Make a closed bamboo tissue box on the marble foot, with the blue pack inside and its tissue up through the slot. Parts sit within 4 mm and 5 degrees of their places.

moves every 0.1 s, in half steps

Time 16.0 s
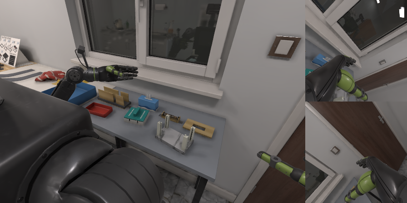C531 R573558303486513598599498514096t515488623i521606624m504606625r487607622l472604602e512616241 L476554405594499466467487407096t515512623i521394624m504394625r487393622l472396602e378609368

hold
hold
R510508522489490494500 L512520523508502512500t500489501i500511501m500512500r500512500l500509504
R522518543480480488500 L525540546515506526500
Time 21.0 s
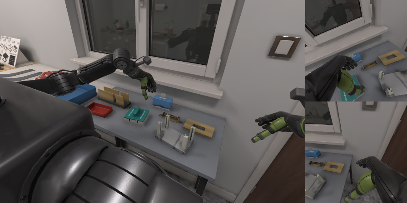C531 R593583347455582535562500579096t515488623i521606624m504606625r487607622l472604602e562571251 L498582410528595487456500410065t515493625i521413625m504413625r488412622l473410609e403568396

B513487500
B522478500
B526473500
B523477500
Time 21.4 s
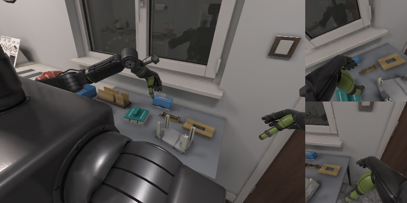C531 R604583350455582535562500579096t515488623i521606624m504606625r487607622l472604602e573571254 L509582414528595487456500410065t515493625i521413625m504413625r488412622l473410609e414568400

B513487500
hold
hold
hold
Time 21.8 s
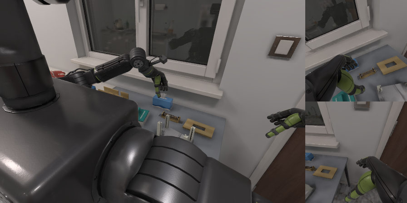C531 R608582352455582535562500579096t515488623i521606624m504606625r487607622l472604602e577571255 L513581416528595487456500410065t515493625i521413625m504413625r488412622l473410609e417568401

hold
hold
hold
hold
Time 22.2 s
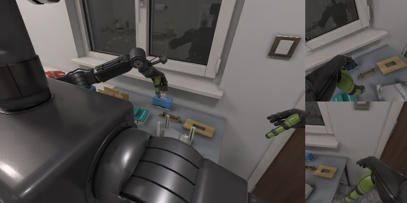C531 R609583352454582535562500579096t515488623i521606624m504606625r487607622l472604602e577571256 L514582416527595486456500410065t515493625i521413625m504413625r488412622l473410609e418568401

hold
hold
R470498488 L504514531497500493500
R443500478 L513530564494500489500
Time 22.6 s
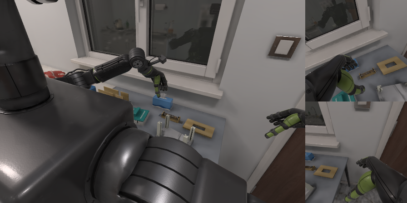C531 R606583351455582535562500579096t515488623i521606624m504606625r487607622l472604602e576572254 L514583418529595486456500410065t515493625i521413625m504413625r488412622l473410609e418568401

R430500473 L513536576493500486500
R436498474 L513534576493500484500
R459498481 L513536574495500485500
L514536570495498485500
